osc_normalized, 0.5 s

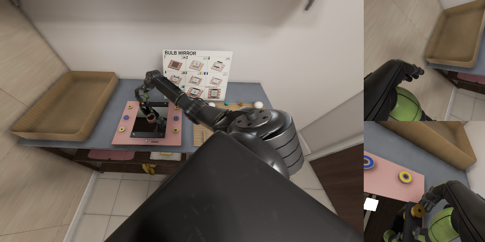R 649 -261 44, 0 0 -100, 91 41 0, 35, tips 15 23 125, 25 75 126, 7 72 126, -10 40 66, -21 39 60. L 442 275 450, 0 0 -100, -100 0 0, 96, tips 15 12 123, 21 -106 124, 4 -106 125, -13 -107 122, -28 -104 102. Base. Head -44 55. Camera 76 -48 618, 41 -40 -82, -69 -72 0

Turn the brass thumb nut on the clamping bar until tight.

[0.012, 0.218, -0.002, 0.000, 0.000, 0.000, 0.31, 0.000, 0.000, 0.000, 0.000, 0.000, 0.000, 0.000, 0.000, 0.000, 0.000, 0.000, 0.000, 0.000, 0.000, 0.000, 0.000, -0.008, 0.002, 0.000, 0.000, 0.000, -1.00, 0.000, 0.000, 0.000, 0.000, 0.000, 0.000, 0.000, 0.000, 0.000, 0.000, 0.000, 0.000, 0.000, 0.000, 0.000, 0.000, -0.001, -0.003, 0.000, 0.000]
